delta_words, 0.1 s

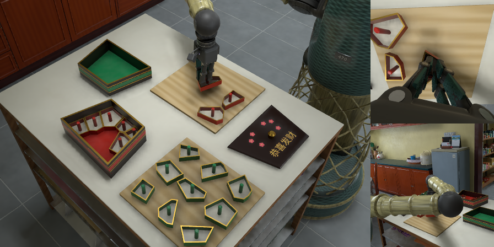R 70 964 1111, 0 100 1, -48 -1 88, 11. Base. Camera 1049, 0 74 67, 100 0 0

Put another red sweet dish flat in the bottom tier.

R left 24 up 40 near 16 cw 2 close 11 B500500500
